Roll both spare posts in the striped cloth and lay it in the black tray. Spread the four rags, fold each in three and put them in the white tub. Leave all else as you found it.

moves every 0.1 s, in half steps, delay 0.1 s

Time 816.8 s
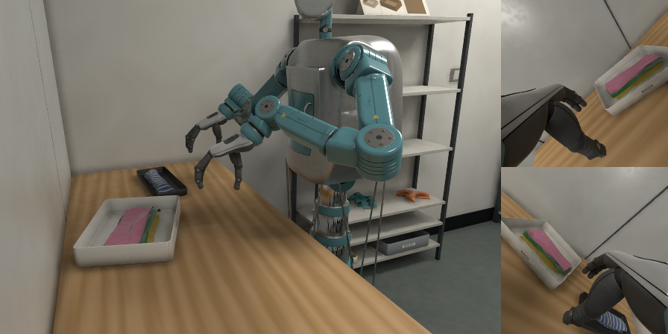C517 R457579572483598496405482476080t515499624i522594626m504594626e494565648 L476579482483598496596518522079t515500625i522406626m504406626e562550442

hold
hold
hold
hold
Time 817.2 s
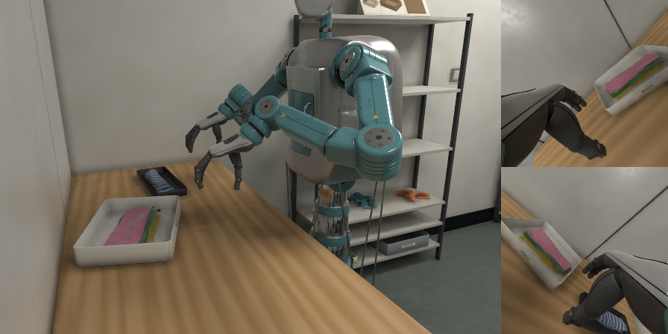C517 R457579572483598496405482476080t515499624i522594626m504594626e494565647 L476579482483598496596517522079t515501625i522406626m504406626e562550442

hold
hold
hold
hold
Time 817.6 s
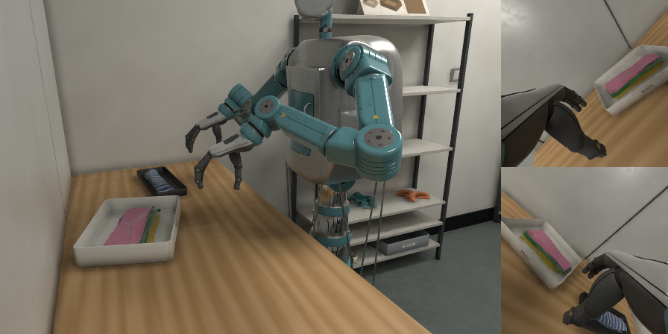C517 R457579572483598496405482476080t515499624i522594626m504594626e494565647 L476579482483598496596517522079t515501625i522406626m504406626e562550442

done
